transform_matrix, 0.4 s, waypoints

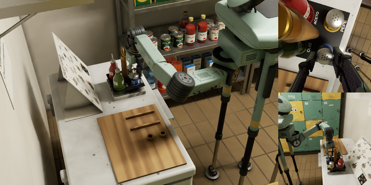R 605 -219 121, 4 -13 -99, -96 -26 0, 38. Camera 982 1162 1181, -21 -74 -64, -95 31 -4
matrix: 0.261 -0.965 0.036 0.605 -0.955 -0.263 -0.134 -0.219 0.139 0.001 -0.990 0.121; gripper: 0.038

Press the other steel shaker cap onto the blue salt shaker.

matrix: 0.266 -0.963 0.037 0.605 -0.954 -0.268 -0.133 -0.219 0.138 0.000 -0.990 0.107; gripper: 0.028
